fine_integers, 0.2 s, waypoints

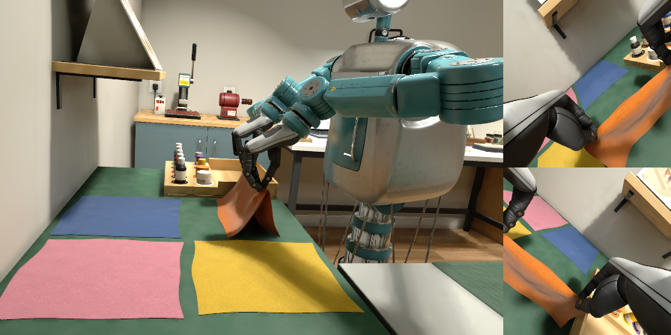R 442 47 913, 0 3 -100, 100 -6 0, 0, tips 15 35 125, 17 49 125, 6 45 63. L 452 239 913, 0 -4 -100, -100 6 0, 0, tips 15 -38 124, 20 -46 124, 4 -48 125. Base. Camera 669 1006 1131, -24 -94 -22, -97 23 9
44168,4686,91264,-22685,-21438,-361,0,1516,3522,12485,1720,4880,12475,635,4479,6290,45212,23919,91271,21309,-22655,432,0,1462,-3805,12355,2008,-4580,12393,397,-4780,12453,0,0,0

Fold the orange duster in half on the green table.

43821,4764,92707,-22697,-21437,-347,0,1725,5760,11599,2063,3022,11565,636,4481,6279,44870,23954,92671,21306,-22646,415,0,1687,-5330,11760,1939,-3392,11803,462,-4208,12152,22,0,0
